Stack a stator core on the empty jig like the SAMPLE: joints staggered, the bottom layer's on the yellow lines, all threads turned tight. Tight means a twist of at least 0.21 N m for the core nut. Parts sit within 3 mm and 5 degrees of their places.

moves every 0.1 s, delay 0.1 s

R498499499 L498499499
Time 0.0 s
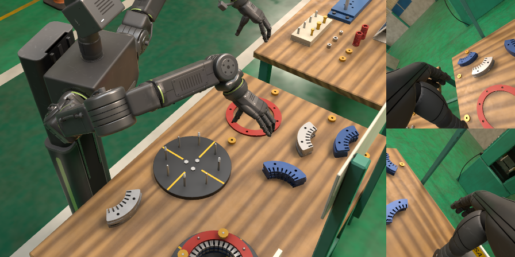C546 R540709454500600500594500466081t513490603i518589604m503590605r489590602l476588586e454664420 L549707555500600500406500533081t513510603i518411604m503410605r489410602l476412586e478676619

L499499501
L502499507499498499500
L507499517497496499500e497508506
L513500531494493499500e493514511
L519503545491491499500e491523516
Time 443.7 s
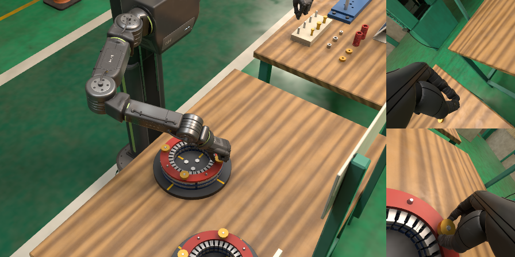C546 R521774478500600500599500517011t513523604i513557606m505537560r492534553l482533548e429720497 L604734628500600500442500581000t512466603i516458605m505463557r492466551l482466546e558709712

R499499501500511500500m500500497r500500498l500500498
R499499500500513499500
R499499500500513499500t505530487m500500498r500500498l500500498
R499499500500512500500m500500498r500500498
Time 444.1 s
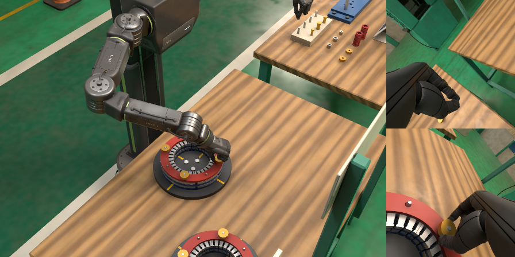C546 R521774478500600500600500510012t511523604i512556606m505537556r492534551l483533546e428719497 L604734628500600500442500581000t512466603i516458605m505463557r492466551l482466546e558709712

R499499499500511500500 Lt501498499
R499499499500510500500
R499499499500510500500t509531486m500501499r500501499l500501499
R498499499500510500500
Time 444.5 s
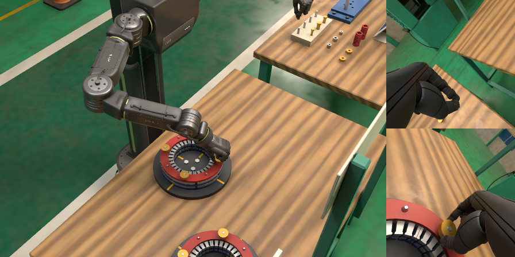C546 R521774478500600501600500496011t509523604i513556606m505537554r492533549l482533545e427719497 L604734628500600500442500581000t512467603i516458605m505463557r492466551l482466546e558709712

R498499499500511500500 Li500499500
R498499499500511500500
R498499499500511500500t511531487r500501499l500501499
R498499499499508500500 Li500499500
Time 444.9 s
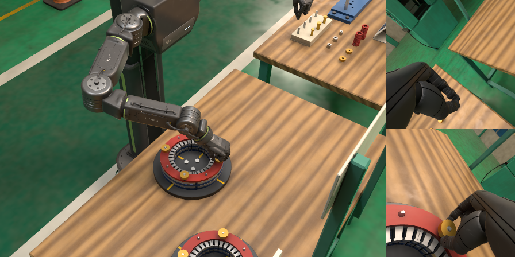C546 R521774478500600501599500485012t508523604i513556606m505538553r492534548l482534544e426719497 L604734628500600500442500581000t512467603i516459605m505463557r492466551l482466546e558709712

R498499499499506500500
R498499499500505500500
R498499499500505500500t512531486r499501499
R498499499500504500500
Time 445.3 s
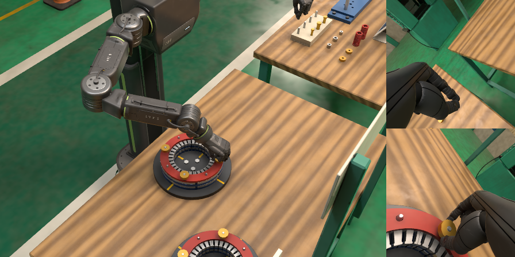C546 R521774478501600500598499478012t508523604i513556606m505538553r492535547l482535543e425719497 L604734628500600500442500581000t512467603i516459605m505463557r492466551l482466546e558709712

R498499499500504500500
R498499499500504500500t513531486i505468485
R498499499500504500500
R498499499500504500500 Lt501497499
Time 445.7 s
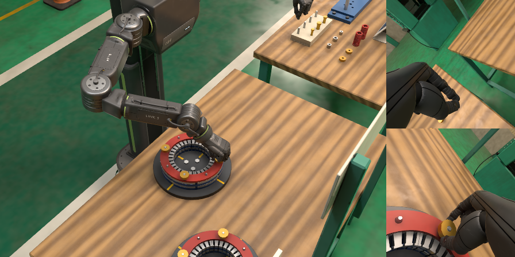C546 R521774478501600501597499474012t508523604i514556606m505538553r491536547l482535543e425719497 L604734628500600500442500581000t512467603i516459605m505463557r492466551l482466546e558709712

R498499500500504501500
R498499500500504501500t514531486 Li500499500
R498499500500505500500
R498499500500506500500
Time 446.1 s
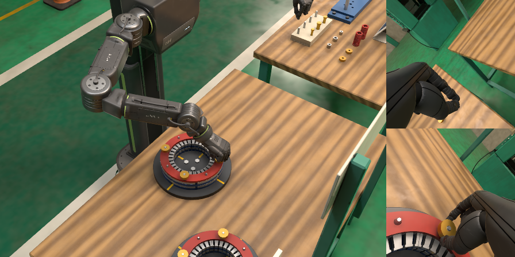C546 R521774478501600501596500471012t508523604i514556606m505538553r491536547l482535543e425719497 L604734628500600500442500581000t512467603i516459605m505463557r492466551l482466546e558709712

R498499500500508500500t515532486
R498499500500510500500
R498499500500511500500
R498499500500509500500
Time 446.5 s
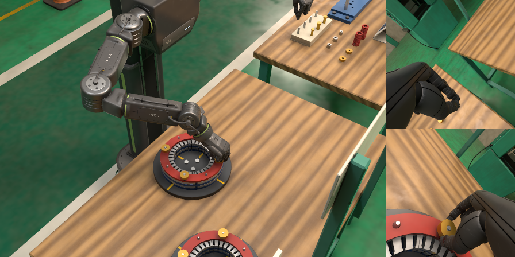C546 R521774478501600501593499464012t509523604i515556606m505538553r491536547l482535543e425719497 L604734628500600500442500581000t512467603i516459605m505463557r492466551l482466546e558709712

R498499500500507501500e503497499
R498499500500505501500t516532485i505468485
R498499500499505501500
hold
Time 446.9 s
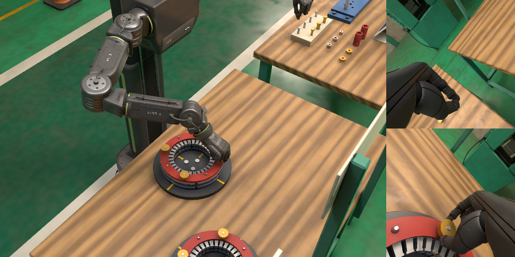C546 R521774478501600501590500457012t510523604i514556606m505538553r491536547l482535543e425718497 L604734628500600500442500581000t512467603i516459605m505463557r492466551l482466546e558709712

R498499500500504500500i506469486
R499499501500500500500
R499499501500499500500
hold
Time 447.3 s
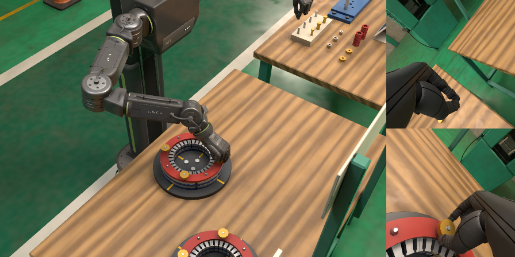C546 R521774478500600500589500454013t512522604i513557606m505538553r491536547l482535543e426718497 L604734628500600500442500581000t512467603i516459605m505463557r492466551l482466546e558709712

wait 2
Rt510523492i504477492
Rt503507499i500493499
Rt500499500i499500500 Li500499500
Rt500499500i499501500
